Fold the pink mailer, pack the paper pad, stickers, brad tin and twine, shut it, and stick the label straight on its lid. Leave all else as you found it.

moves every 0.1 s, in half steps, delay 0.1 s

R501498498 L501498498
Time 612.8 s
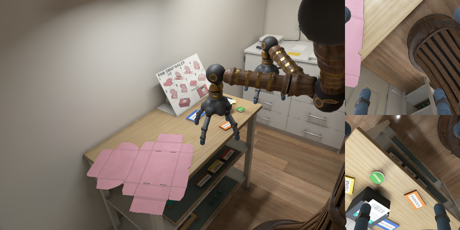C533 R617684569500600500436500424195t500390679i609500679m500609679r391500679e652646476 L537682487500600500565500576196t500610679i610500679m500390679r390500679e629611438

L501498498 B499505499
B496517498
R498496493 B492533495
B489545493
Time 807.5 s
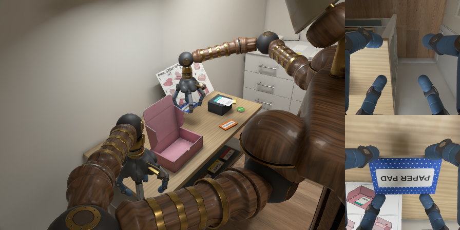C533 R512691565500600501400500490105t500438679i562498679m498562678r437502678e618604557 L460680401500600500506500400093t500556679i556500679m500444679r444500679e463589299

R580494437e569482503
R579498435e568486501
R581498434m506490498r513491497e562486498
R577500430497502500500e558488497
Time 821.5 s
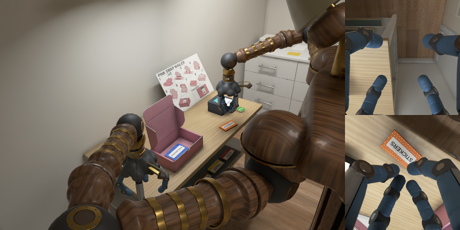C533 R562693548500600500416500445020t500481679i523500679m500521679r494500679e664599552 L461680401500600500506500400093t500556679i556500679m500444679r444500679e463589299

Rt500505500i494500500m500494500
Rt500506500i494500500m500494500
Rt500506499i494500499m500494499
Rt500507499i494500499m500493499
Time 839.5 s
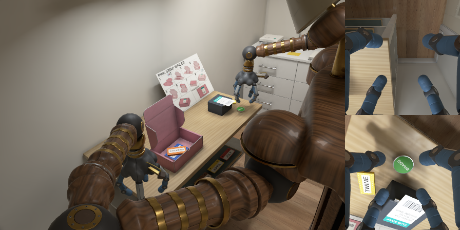C533 R595705588495600501418497443080t500450679i550500679m500550679r450500679e689609543 L461680402500600500506500400093t500556679i556500679m500444679r444500679e463589299

R500578497e491546511
R501560499
R501542499
R500520497
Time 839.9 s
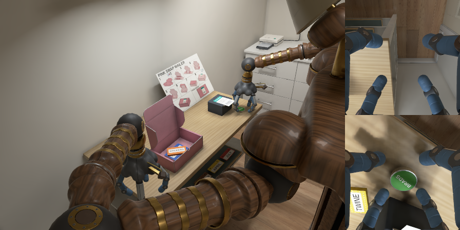C533 R595719588495600501418496443080t500450679i550500679m500550679r450500679e688617544 L461680401500600500506500400093t500556679i556500679m500444679r444500679e463589299

hold
Ri501500500
Ri501501500
Rt500503500i498501500m500497500r503500500
Rt500505500i496501500m500495500r505500500
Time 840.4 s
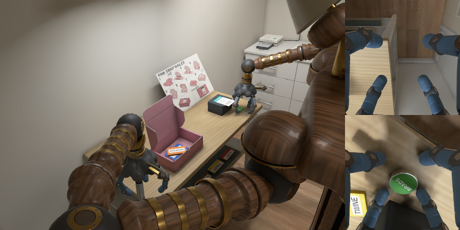C533 R595720588496600501418497443080t500450679i549500678m500550679r450500679e688617545 L461680401500600500506500400093t500556679i556500679m500444679r444500679e463589299

Rt500505500m500495500
Rt500505500i496500500m500495500r505500500
Rt500505500i496500500m500495500r505500500
Rt500505500i496500500m500495500r505500500
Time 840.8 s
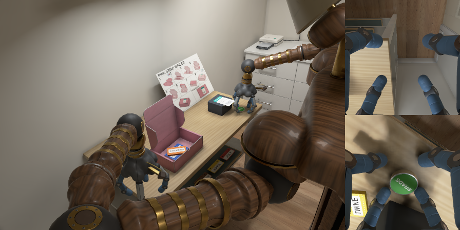C533 R595720588496600501418497443070t500454679i546500678m500544679r456500679e688617545 L461680401500600500506500400093t500556679i556500679m500444679r444500679e463589299

Rt500505500i496500500m500495500r505500500
Rt500505500i496500501m500495500r505500500
Rt500505500i496500501m500495500r505500500
Rt500506500i496500500m500494500r505500500
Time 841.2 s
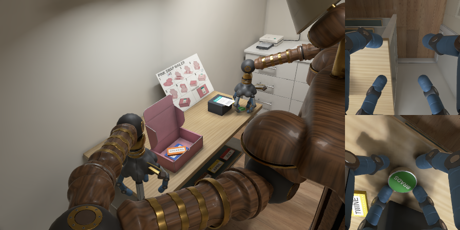C533 R595720588496600501418497443059t500460679i541500679m500539679r461500679e688617545 L461680401500600500506500400093t500556679i556500679m500444679r444500679e463589299

Rt500505500i495500500m500494500r505500500
Rt500505500i495500500m500494500r505500500
Rt500505500i495500500m500494500r506500500
Rt500505500i495500500m500499500r506500500
